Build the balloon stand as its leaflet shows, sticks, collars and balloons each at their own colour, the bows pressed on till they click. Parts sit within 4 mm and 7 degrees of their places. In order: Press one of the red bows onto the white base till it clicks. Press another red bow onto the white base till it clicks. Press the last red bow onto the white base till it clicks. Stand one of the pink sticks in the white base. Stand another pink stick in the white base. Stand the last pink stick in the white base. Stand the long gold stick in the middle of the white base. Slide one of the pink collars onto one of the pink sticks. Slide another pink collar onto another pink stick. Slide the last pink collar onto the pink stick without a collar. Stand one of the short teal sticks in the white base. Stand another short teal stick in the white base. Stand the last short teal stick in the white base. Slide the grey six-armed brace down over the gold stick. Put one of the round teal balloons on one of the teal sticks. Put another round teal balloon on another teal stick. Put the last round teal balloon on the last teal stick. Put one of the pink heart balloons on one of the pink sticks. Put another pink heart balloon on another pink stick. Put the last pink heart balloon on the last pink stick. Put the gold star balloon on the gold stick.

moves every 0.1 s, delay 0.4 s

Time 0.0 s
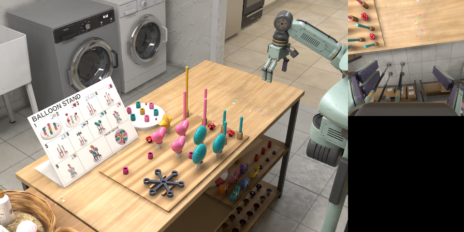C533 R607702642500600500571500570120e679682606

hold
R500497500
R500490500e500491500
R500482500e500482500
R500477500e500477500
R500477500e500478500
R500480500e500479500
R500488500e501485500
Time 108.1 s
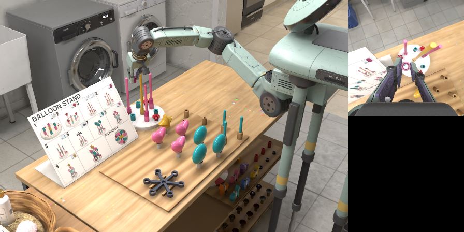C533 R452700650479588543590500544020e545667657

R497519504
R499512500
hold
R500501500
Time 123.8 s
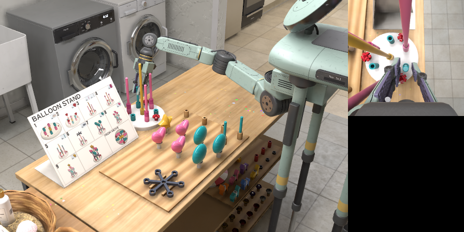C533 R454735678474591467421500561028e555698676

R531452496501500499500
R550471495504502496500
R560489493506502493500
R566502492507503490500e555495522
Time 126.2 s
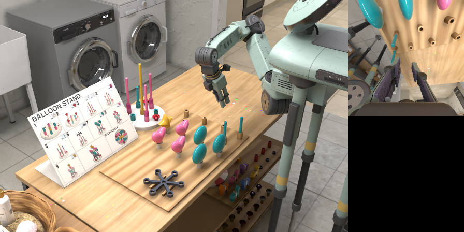C533 R549718612532591526439499580028e574662673

hold
hold
hold
R499515501
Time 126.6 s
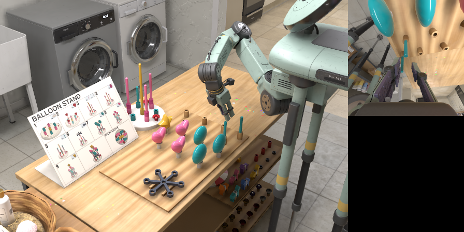C533 R552728606534590526440500580028e567668673

R499530501
R499535501
R500529500499500501500
R500522500
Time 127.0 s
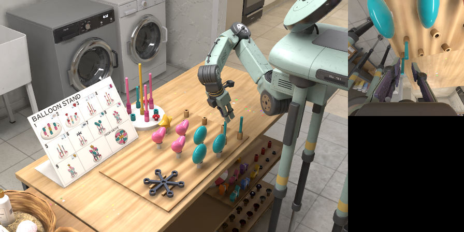C533 R551728606534591525440500580028e566669673

R500515500
R500508500
hold
hold
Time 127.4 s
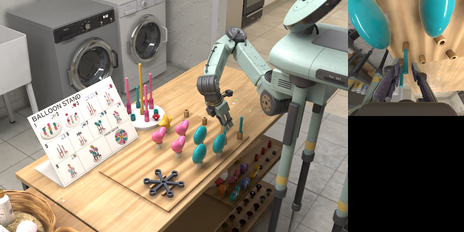C533 R551742606534591525440501580028e563675674

R500500500500501500472
hold
R500500500500500500500
hold
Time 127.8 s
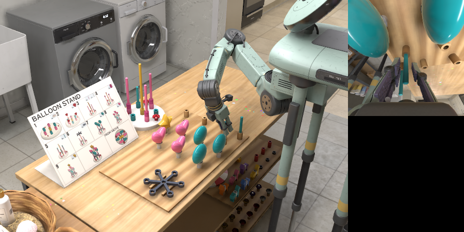C533 R551745606533591525440500580028e563676675

hold
hold
hold
hold
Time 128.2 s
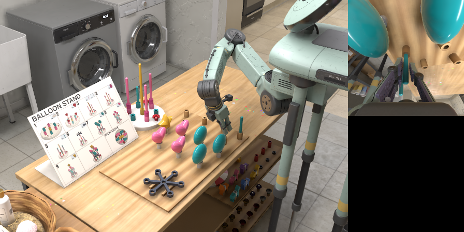C533 R551745606534591525440500580011e563676675

R500498500
R500489500
R500478500e508487498
R500466500
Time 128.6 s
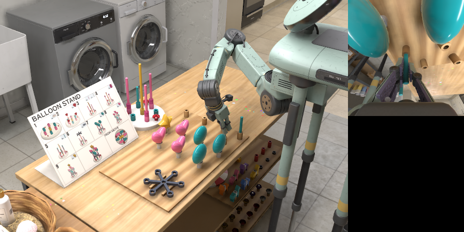C533 R551745606534591525440500580011e563676675

R498458500
R487454501500499500500
R474455503500497499500
R457464504499491500500
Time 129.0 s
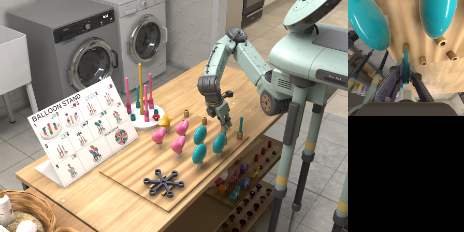C533 R551736606533591524440500580010e566672674

R445475505498484502500e474503488
R437484506497478503500e472503486
R437490507497476503500e477498485
R436492509498474503500e481495484
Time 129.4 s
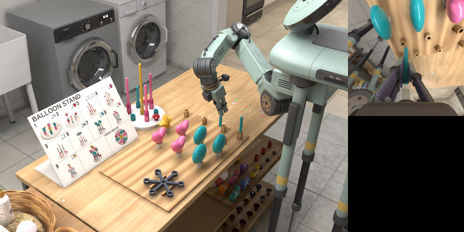C533 R541719607532592525436501577010e564668671

R437493512499474504500e484497486
R437493516499474504500e485500489
R439493521500475503500e486503491
R439493526501474503500e487506493
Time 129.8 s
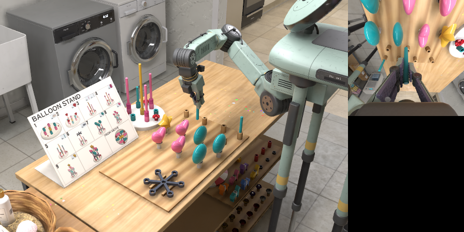C533 R516713610521593529415503553010e554668665

R441493530502473503500e489507495
R444493535503474502500e493505497
R446494539504474502500e495504498
R448495541505474502500e496504499
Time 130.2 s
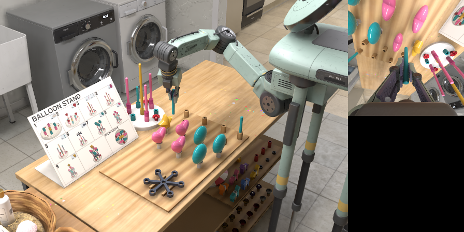C533 R491710617507594533402501520010e548669661

R449497542506475502500e496505499
R451505542505480501500e493508498
R455515539504486501500e490512497
R469530528503492501500e491517501
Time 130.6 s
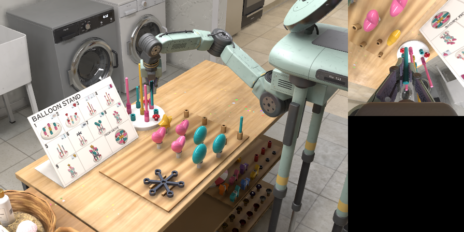C533 R468707632493593536401499483010e545671660

R483541515e496521506
R493542505e499519508
R498537501
R500531500
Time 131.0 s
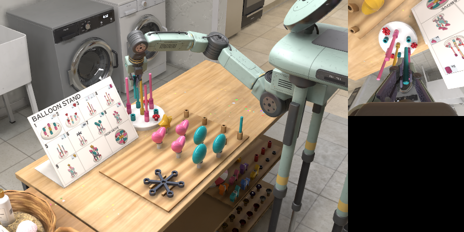C533 R451713647486591538407501464011e541676659

R500523500
R500512501
hold
hold
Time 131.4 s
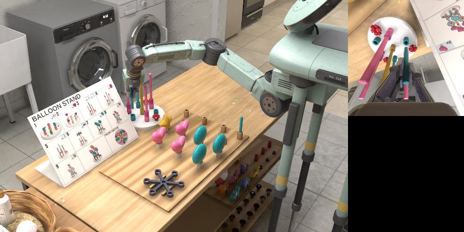C533 R450728648484591539407500462011e541683661

hold
R500504501
R499507501
R499510501
R499511500
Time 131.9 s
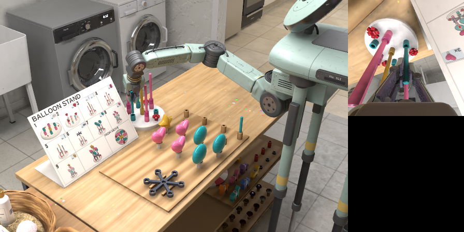C533 R450731648484591539407500463011e541685662

R500514500
R500516501
R500515501
R500511500
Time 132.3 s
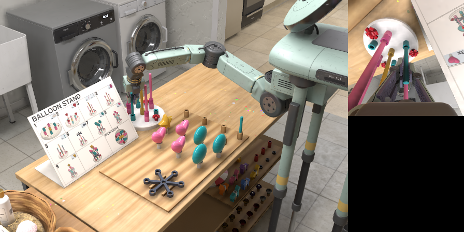C533 R449734649484591539407500463011e541687663

R500506500
hold
hold
R500501500500500500517
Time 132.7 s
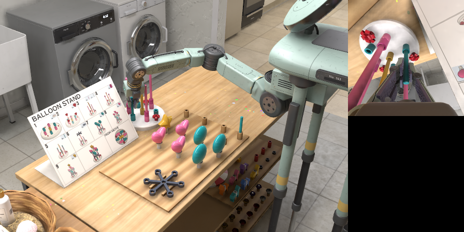C533 R449740649484591539407500463011e540690663

hold
hold
hold
hold
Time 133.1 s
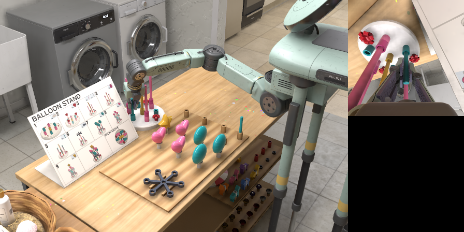C533 R449741649484591539407500463011e540690663

hold
R500494500e501493499
R500482500
R500468500
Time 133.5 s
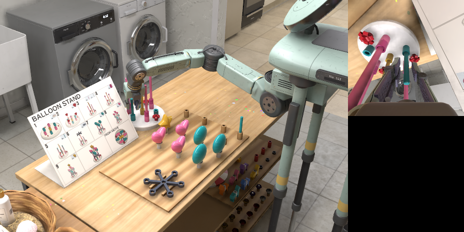C533 R449741649484591539407500463028e541690663

R500457500
R500449501e501475491
R500441500e500470487
R509440497e506470491
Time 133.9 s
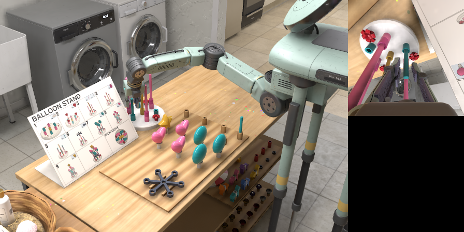C533 R449734649484591539407500462028e541686663

R526448492499500499500e516474501
R544465489494500498500e526483515
R557485486488500495500e533496525
R565499484483500493500e536507531
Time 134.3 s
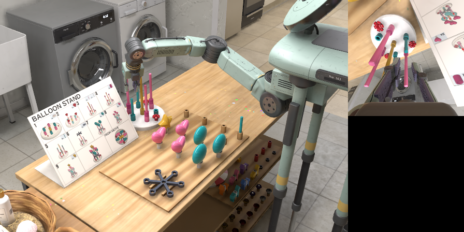C533 R450712648484591539407500463028e542675659

R567506482480500491500e541509531
R567509482479501491500e544506528
R567510482479501490500e544510526
R568510481478500490500e549508523
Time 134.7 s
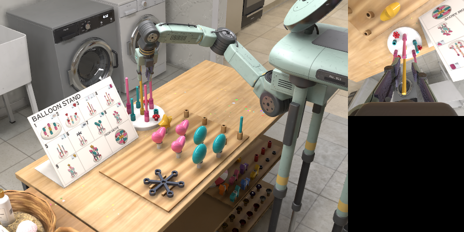C533 R472702643488596525407499462028e555672668

R567510481477500490500e550514522
R567509481477500490500e549523521
R566508482478500490500e545532519
R567509481478500490500e545537516
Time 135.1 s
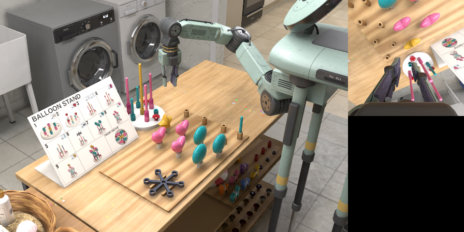C533 R499706635500600497407499462028e574675679

R568509481477500490500e548542513
R566509482478500490500e550544509
R566509482478500490500e551545503
R563512483480500491500
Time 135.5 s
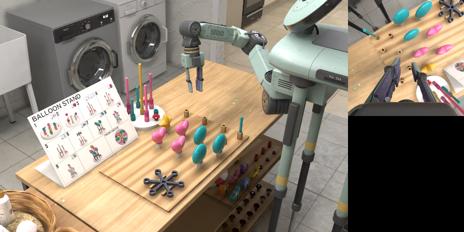C533 R527709628512594468407499463028e594686687

R557516484484499493500e549543493
R546520487489499495500e543537490
R536525490494499496500e535532489
R524526494e525529491
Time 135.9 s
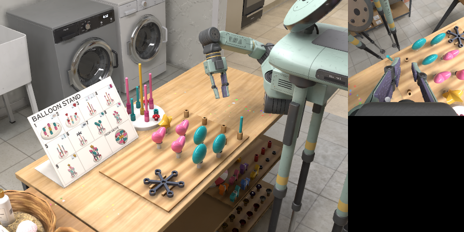C533 R554713621522579442407499464028e615704688

R511524497499500499500e515522493
R504518499e507514495
R501508499
hold
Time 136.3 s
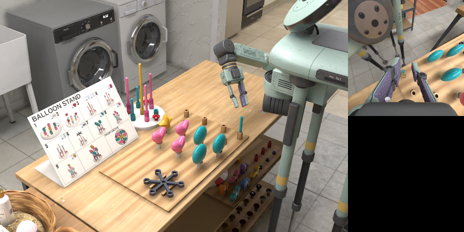C533 R569723616526571435407500463028e630718684

hold
hold
R499517501
R499533501500499499500e508512495
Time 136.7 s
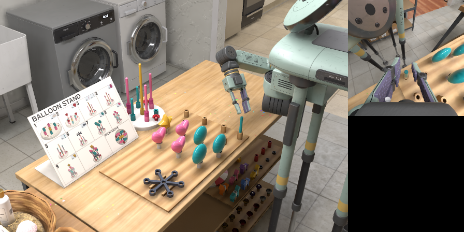C533 R570727616526571434407500463028e632722683

R499538500e512505494
R500531500e512503495
R500523500e507510495
R500517500e505510496
R500508500
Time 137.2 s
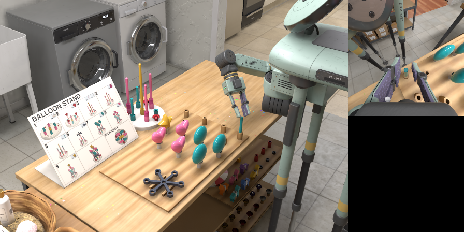C533 R570736616527570434407501462028e634725681

hold
hold
R500500500500500500472
hold
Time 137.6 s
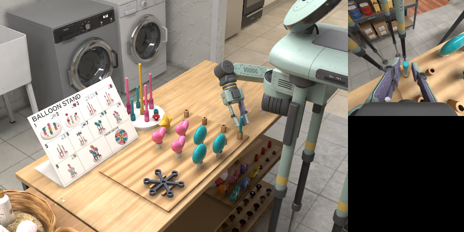C533 R570745616527570434407501462028e637728680

hold
hold
hold
hold
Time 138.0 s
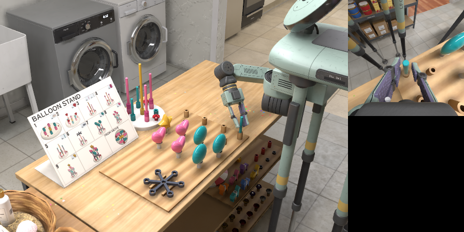C533 R570745616527570434407501462024e636728680

hold
hold
R500494500
R500483500
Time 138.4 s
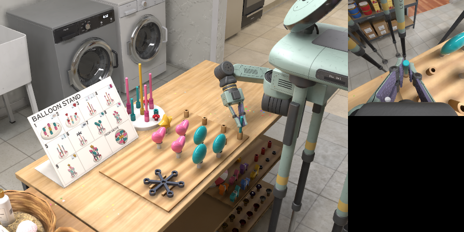C533 R570745616527570434407501462011e636728680

R498470501
R495461503e490472510
R482460509501503500500e482466512
R464464517502507501500e474468513
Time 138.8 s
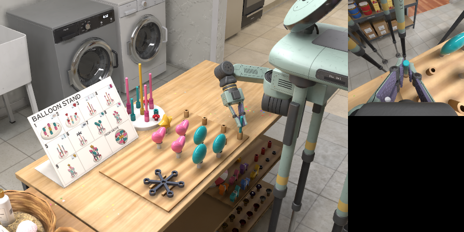C533 R570744616527570434407501462010e636727680

R449475523503512500500e470472512
R441486527505518500500e474473509
R440493528506522501500e480480506
R438496529505524502500e482484504
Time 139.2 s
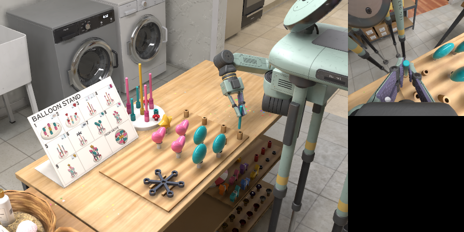C533 R565728619525572435406501465010e629714685

R438498530504525502500e482486503
R438500530502525502500e481486502
R437498530501525503500e480489502
R437499530500525503500e480492502
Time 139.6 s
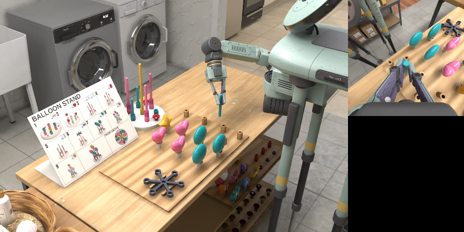C533 R541722630509576435401502489010e618705688

R438499529498524503500e479493501
R438499530497524503500e478496501
R440502529496523503500e477501501
R447505526496520503500e479502500
